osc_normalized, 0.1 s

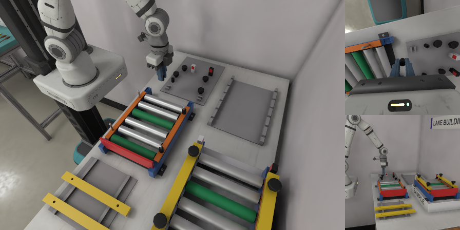R 424 131 976, 0 0 -100, 5 100 0, 14. Base. Camera 797 -386 1501, -34 53 -78, 86 51 -3

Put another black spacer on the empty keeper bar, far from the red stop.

[-0.064, -0.130, 0.024, -0.001, 0.000, 0.007, 1.00, 0.000, 0.000, 0.000]
